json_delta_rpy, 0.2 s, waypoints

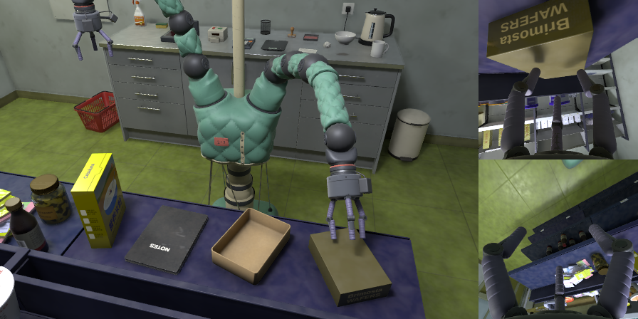R 375 -435 322, 0 0 -100, 0 100 0, 102. L 862 436 88, 70 16 -70, -45 85 -25, 67. Camera 1507 288 743, -80 -15 -57, -18 98 -1

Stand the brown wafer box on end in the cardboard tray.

{"right": {"position": {"x": 0.2, "y": -0.2, "z": -0.1}, "rotation": {"roll": 0.0, "pitch": -0.1, "yaw": 0.0}}, "left": {"position": {"x": 6.6, "y": 0.9, "z": 6.2}, "rotation": {"roll": 9.5, "pitch": 1.0, "yaw": -6.9}}}
